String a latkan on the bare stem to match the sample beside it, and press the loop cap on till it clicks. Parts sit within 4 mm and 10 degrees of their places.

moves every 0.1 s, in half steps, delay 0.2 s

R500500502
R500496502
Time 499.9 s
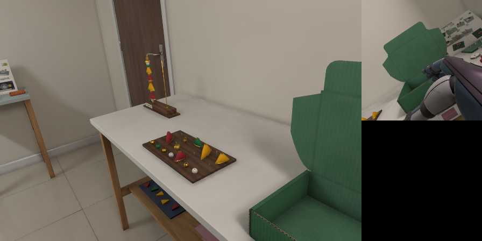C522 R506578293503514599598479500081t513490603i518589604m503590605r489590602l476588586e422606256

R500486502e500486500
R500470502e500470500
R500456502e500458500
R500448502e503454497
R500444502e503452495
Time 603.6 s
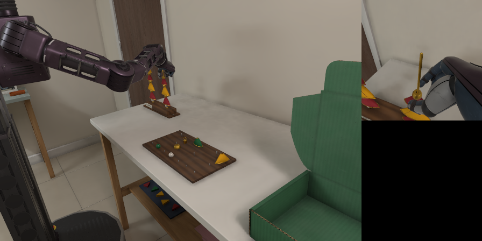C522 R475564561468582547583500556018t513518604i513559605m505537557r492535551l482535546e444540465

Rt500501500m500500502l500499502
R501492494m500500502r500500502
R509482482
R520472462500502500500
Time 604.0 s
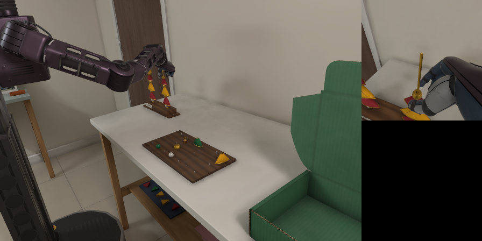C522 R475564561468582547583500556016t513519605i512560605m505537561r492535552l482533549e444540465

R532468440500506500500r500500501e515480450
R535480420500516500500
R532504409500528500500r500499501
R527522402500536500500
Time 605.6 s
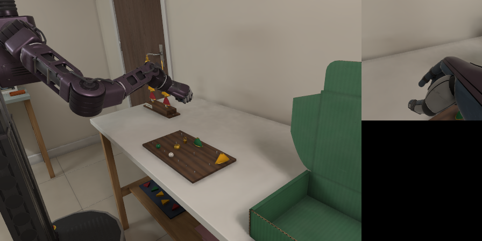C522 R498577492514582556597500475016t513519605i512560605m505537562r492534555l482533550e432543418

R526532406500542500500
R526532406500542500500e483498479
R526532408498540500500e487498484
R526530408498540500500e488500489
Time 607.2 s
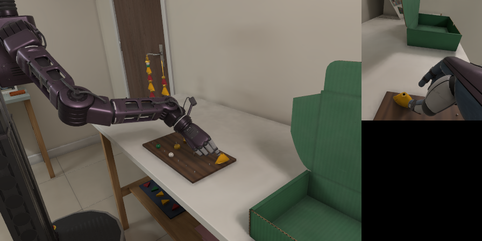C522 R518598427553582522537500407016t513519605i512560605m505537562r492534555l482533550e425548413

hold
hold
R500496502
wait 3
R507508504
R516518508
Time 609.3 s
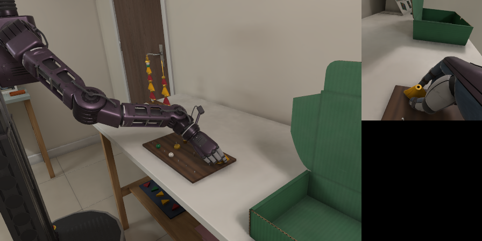C522 R524607430553582521537500407009t513524605i513556605m505537562r492534555l482533550e429552424

Rt500503499i500497499
Rt501508497i501492497m500500499r500500499l500500499
Rt501513495i502487496m500500497r500500497l501500498
Rt501514495i502487496
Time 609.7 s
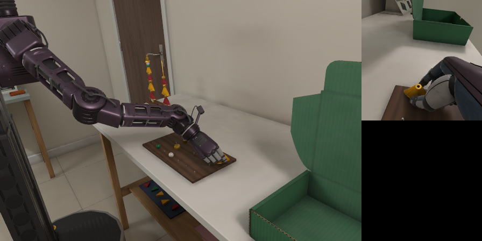C522 R524607430553582521537500407007t513526605i513554605m505537562r492534555l482533550e429552424

Ri502487496m500500497l501500498
Rm500500497r500500498l500500498
Rr500500498
Rm500500497r500500498l500500498
R498496500
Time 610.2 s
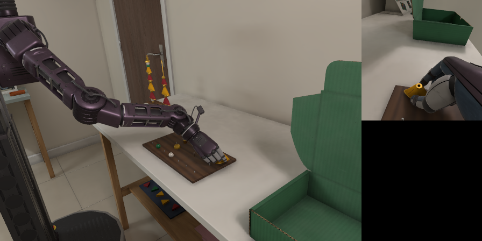C522 R524607430553582521537500407005t513527604i513554605m505537558r492534551l482533547e429552424

R498480500m500500498r499500498l500501498
R497460503500498500500m500500498
R491436518500492500500e497476462
R486422540500486500500t502513496m500501498r500501499l500501499e496472458
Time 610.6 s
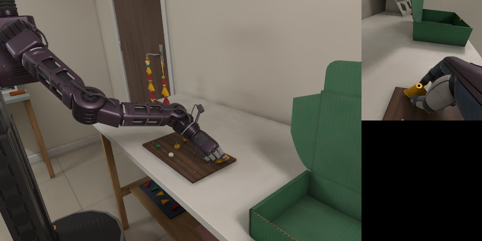C522 R524604430553582522538500407005t513527604i513554605m506537555r492534549l482534544e429551422

R475428564500476500500e493474461
R468440585500466500500e493480469
R465448596500460500500e496484476
R464450598500458500500r500501499l500501499e500486484
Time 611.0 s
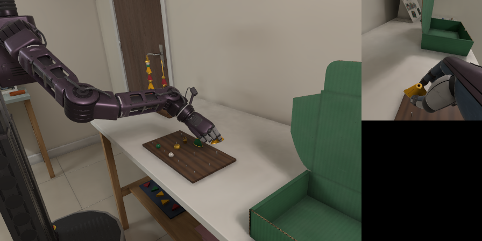C522 R521591439550582528548500413006t513527604i513554605m506538553r492535548l482535544e428547416

R464450600500458500500e502486490
R464448598500458500500e507486496
R464448598502460500500e512488503
R464448600502458500500e515490508
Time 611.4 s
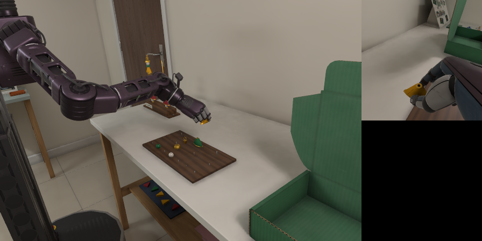C522 R513581459541582540571500429006t513527604i513554605m506538553r492535547l481535543e428544412

R464448598500458500500e517490515
R464450600500458500500e521492522
R464450598500460500500e524492527
R464450598502460500500
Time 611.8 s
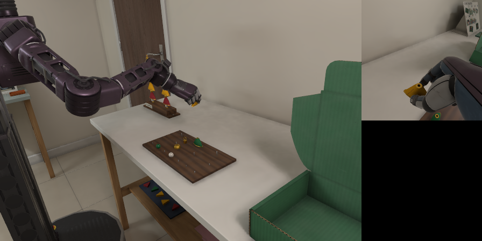C522 R506571479527582550588500452006t513527604i513554605m506538553r492536547l481536543e431542414

R464448600502458500500
R466448599500460500500
R466448599500460500500
R464450598500460500500
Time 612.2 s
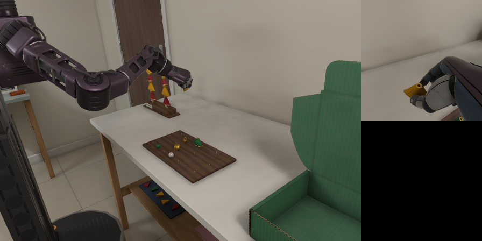C522 R499561499512582556598500479006t513527604i513554605m506538553r492536547l481536543e436541421

R464450598502460500500
R466448599502460500500
R464448600500460500500e530474568
R464448600500460500500
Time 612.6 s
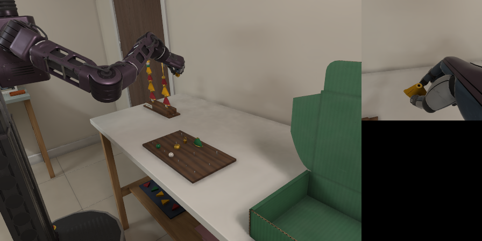C522 R491550522494582557600500510006t513527604i513554605m506538553r492536547l481536543e444538436

R464452598500460500500
R464456598502460500500
R464466598502462500500
R466480592500466500500
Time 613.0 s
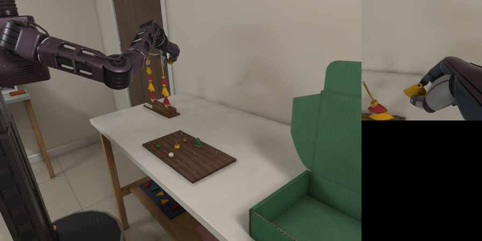C522 R484540542478582553593501537006t513527604i513554605m506538553r492536547l481536543e449532452

R472490575500474498500
R480498553500482498500
R487500526
hold
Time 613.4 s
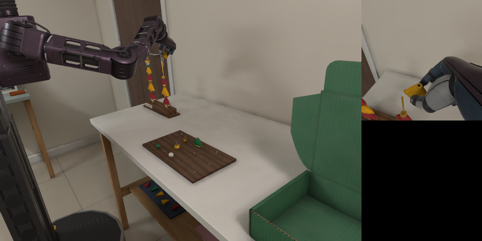C522 R479538556469582548584500554006t513527604i513554605m506538553r492536547l481536543e449530463

hold
R498500501
hold
R490500506500500498500
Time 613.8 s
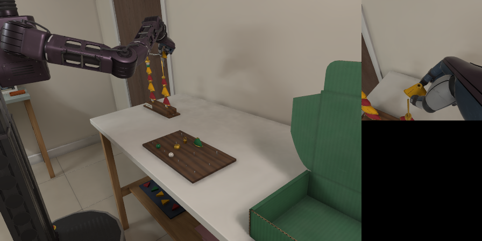C522 R478538558468582547583500556006t513527604i513554605m506538553r492536547l481536543e449529466

R479498509501502494500
R476502512502502492500
R481510510
R490512506
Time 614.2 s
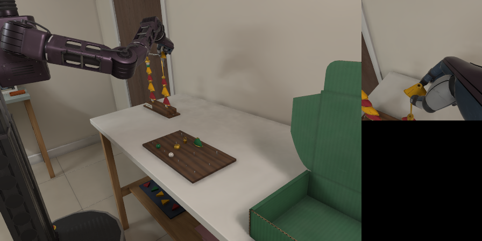C522 R475538559471583548584497555006t513527604i513554605m506538553r492536547l481536543e449530466

hold
hold
hold
hold
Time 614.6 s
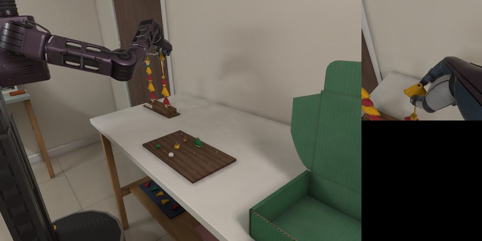C522 R475540560471583549584497555006t513527604i513554605m506538553r492536547l481536543e448532466

hold
R496498501
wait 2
R494500500
R494502500
R496506501
R496510501
R496518501
R496528501
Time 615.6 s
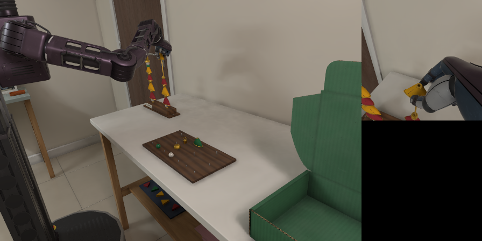C522 R474540560471583549584497555006t513527604i513554605m506538553r492536547l481536543e448532466

R498544501
R498556501500502498500
R496564499
R496560499e490524489
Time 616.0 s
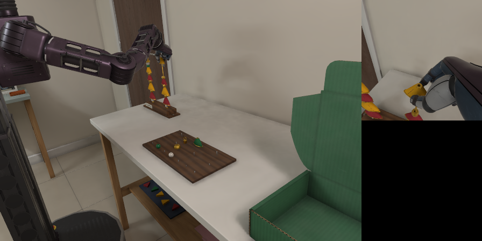C522 R474546560471583549584497555006t513527604i513554605m506538553r492536547l481536543e447535465

R498546501500500500500
R498532501
hold
R496504501
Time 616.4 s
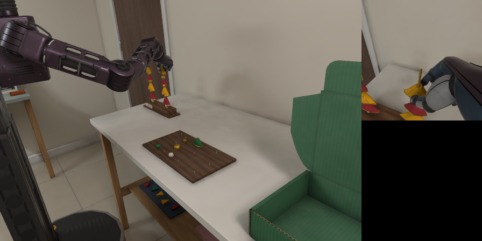C522 R474558560472583549584496554006t513527604i513554605m506538553r492536547l481536543e445540464

hold
R498500500t502512496i502486495r500501500
hold
Rt501506498i501493498
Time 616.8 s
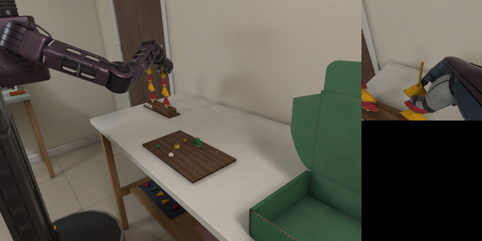C522 R474560560472583549584496554006t514527604i513554605m506538553r492536547l481536543e444541464

Rt499500500i500501500r500499500
Rt499499500i500503500
Rt499497500i500505500
Rt500497500
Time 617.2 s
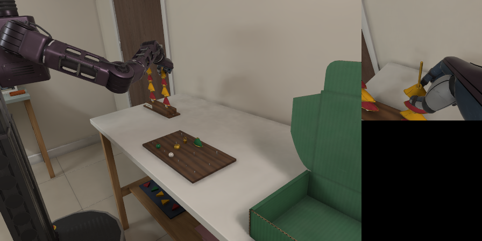C522 R474560560472583549584496554008t514526605i513555605m506538553r492536547l481536543e444541464

Rt500496500
Rt500497500i499500500m500499504r500500501l500499501
Rm500500505r500499505l500499503
Rm500500505r500499504l500499504
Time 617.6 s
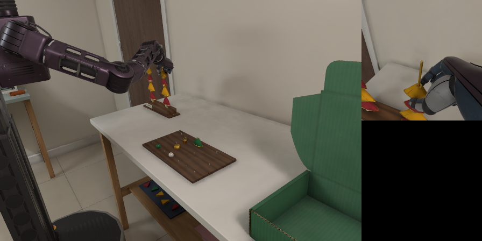C522 R474560560472583549584496554014t513522605i513559605m506538553r492535547l481536543e444541464

Rt499499500m500500503
R501496494m500500503r500498503l501499504
R511488480r500499503
R521484458
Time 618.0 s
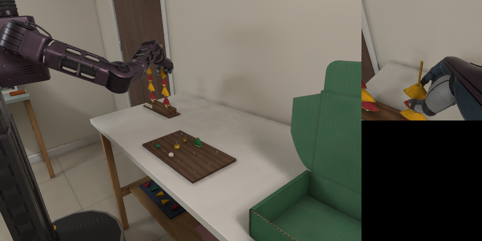C522 R474560560472583549584496554015t513521605i512558605m506537558r492534551l481534547e444541464

R531482434m500500502
R528496414500498500500r500500501l500500501
R515516403500494502500
R500536397500490502500m500500501r500501501l500499501
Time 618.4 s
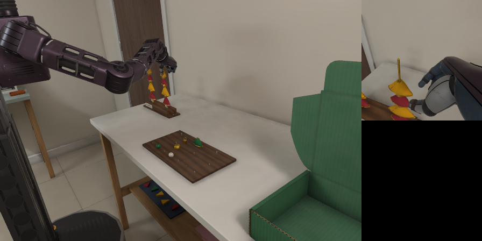C522 R480558547472583549584496554015t513520605i512558605m506537561r492533554l482533549e445540453

R493544397500490502500
R491550397500490502500
R491550397500490502500
R490552396500490502500
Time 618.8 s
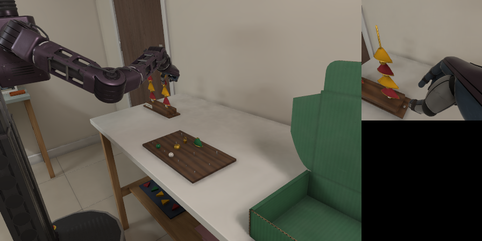C522 R480565529469582547581497559015t512520605i512558605m506537562r492534555l482533550e442542439

R490552396500488500500
R490552396498488501500
R491550397498490501500
R491550397500490502500
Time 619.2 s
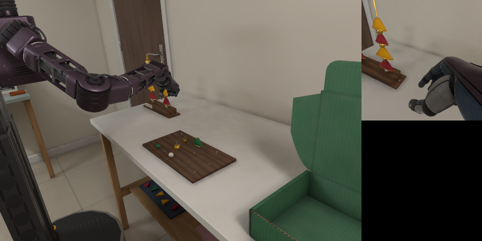C522 R478576507465582545576498565015t512520605i512558605m506537562r492534555l482532550e436542421

R491552397500490502500
R491552397500490502500
R491552397498490501500
R491552399498490501500
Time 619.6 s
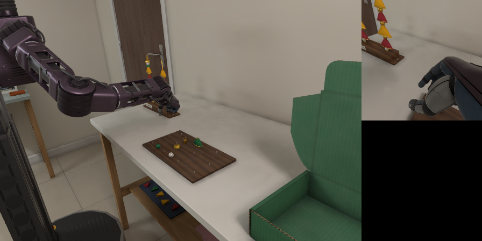C522 R476587483460582541571499570015t512520605i512558605m506537562r492534555l482532550e427540408

R491548405500490502500e480502482
R492540419500492500500e486500488
R495530441498494500500
R496518466498496500500
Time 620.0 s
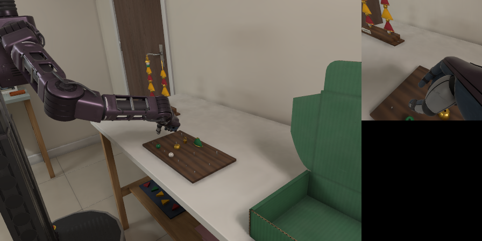C522 R475596465457582539567500574015t512520605i512558605m506537562r492534555l482532550e423540404

R497508487
hold
hold
hold
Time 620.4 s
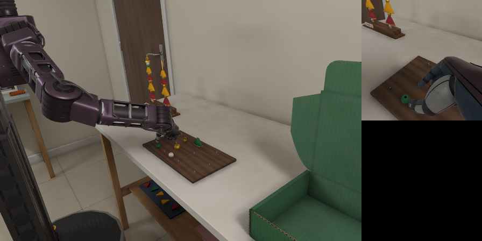C522 R474600459457582538565500576015t512520605i512558605m506537562r492534555l482532550e421540403

hold
hold
R501500502
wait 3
R492508508
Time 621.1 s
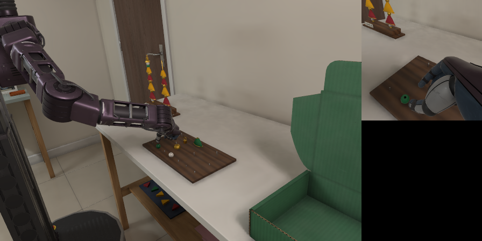C522 R475600459457582538565500576015t512520605i512558605m506537562r492534555l482532550e422541404

R484518514
R479528519
R479534519
R483534516
R489528510
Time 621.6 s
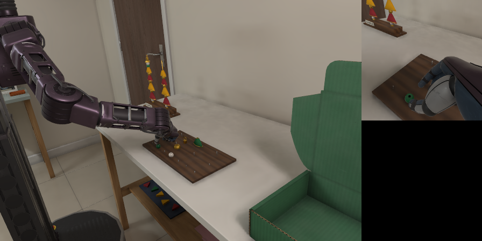C522 R472603461457582538565500576015t512520605i512558605m506537562r492534555l482532550e421542404

R495516505
hold
hold
Rt500505500i501496500
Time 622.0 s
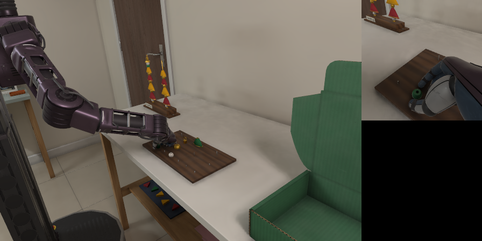C522 R470608463457582538565500576015t513520605i512558605m506537562r492534555l482532550e420546406

hold
Rt500505500i500496500
Rt500506500i500496500
Ri500496500
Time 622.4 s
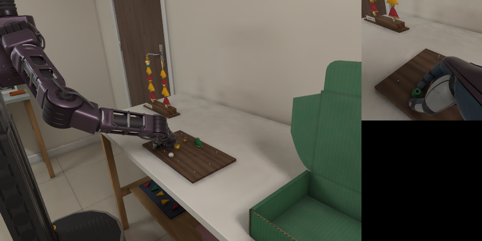C522 R470608463457582538565500576010t513523605i513555605m506537562r492534555l482532550e420546406

Rt499506499i500496500
Rt499507499i500495500
Rt499505499i500498500
R500500502t500509497i501493497m500499499r500500499l500500499
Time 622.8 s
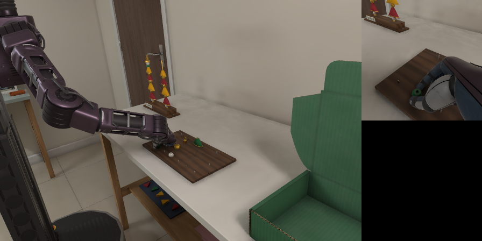C522 R470608463457582538565500576006t514525605i513551606m506537562r492534555l482532550e420546406

Rt500514495i502489495m500500497r500500497l501500498
hold
Rt500508498i501493498m500500497l501500498
Rt500506499i501494499m500500497r500500498l500500498
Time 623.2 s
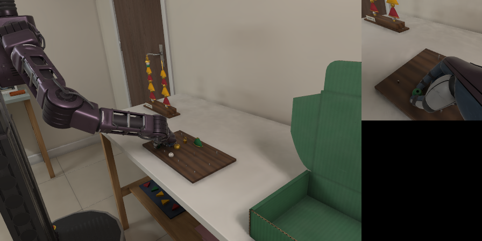C522 R470609463457582538565500576004t514527604i513551605m506537560r492534553l482532549e420546406

Rr500500498l500500498
Rm500500497r500500498l500500498
Rr500501498l500501499
hold
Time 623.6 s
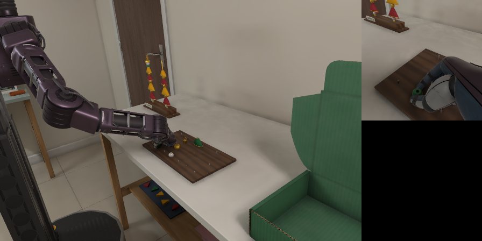C522 R470608463457582538565500576005t514527605i513551606m506537556r492534551l482533546e420546406

hold
R498482501
R499460504
R500434516
R501420535500502500500
